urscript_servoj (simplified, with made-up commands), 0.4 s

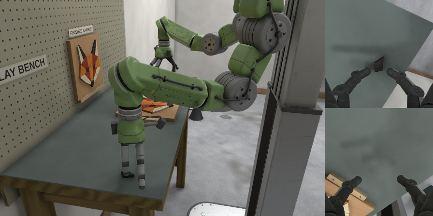R joints 30 -19 64 62 128 137 -127, 423 -393 85, 0 0 -100, -69 -72 0, 126, tips 18 -102 129, 18 104 128, -18 41 147, -18 -41 147. L joints 32 -21 32 98 125 142 24, 343 362 35, 0 0 -100, -35 94 0, 126, tips 18 99 132, 18 -104 128, -18 -23 147, -18 23 147. Torso joints 796. Base. Camera 142 895 449, 20 -90 -39, -98 -22 0
right: servoj([0.5198, -0.3271, 1.1151, 1.0863, 2.2425, 2.3861, -2.2242])
right: rq_move(0)
right: set_thumb([0.018, -0.102, 0.129])
right: set_index([0.018, 0.104, 0.128])
right: set_middle([-0.018, 0.041, 0.147])
right: set_ring([-0.018, -0.041, 0.147])
left: servoj([0.5606, -0.3596, 0.5607, 1.7124, 2.1806, 2.4699, 0.4110])
left: rq_move(0)
left: set_thumb([0.018, 0.099, 0.132])
left: set_index([0.018, -0.104, 0.128])
left: set_middle([-0.018, -0.023, 0.147])
left: set_ring([-0.018, 0.023, 0.147])
set_torso([0.796])
set_base([0.000, 0.000, 0.0000])

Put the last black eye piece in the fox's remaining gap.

right: set_index([0.018, 0.104, 0.127])
left: servoj([0.5586, -0.3372, 0.4945, 1.7117, 2.2470, 2.3797, 0.4792])
left: set_thumb([0.018, 0.105, 0.128])
left: set_index([0.018, -0.106, 0.126])
left: set_middle([-0.018, -0.022, 0.147])
left: set_ring([-0.018, 0.022, 0.147])
